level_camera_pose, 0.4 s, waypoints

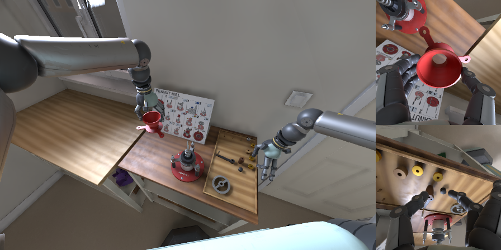R 364 603 334, -26 97 1, 3 1 -100, 40, tips 0 -30 145, 23 102 129, 0 28 147, -23 102 129. L -181 422 473, 0 100 1, -99 0 -11, 85, tips 0 54 145, 23 -43 147, 0 -49 147, -23 -43 147. Base. Camera 699, 0 71 70, 100 0 0
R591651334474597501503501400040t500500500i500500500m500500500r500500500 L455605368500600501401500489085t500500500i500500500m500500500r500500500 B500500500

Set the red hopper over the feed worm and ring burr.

Rm500501500 L483591349500600501401500490070t500476499i500511499m500516499r500514499
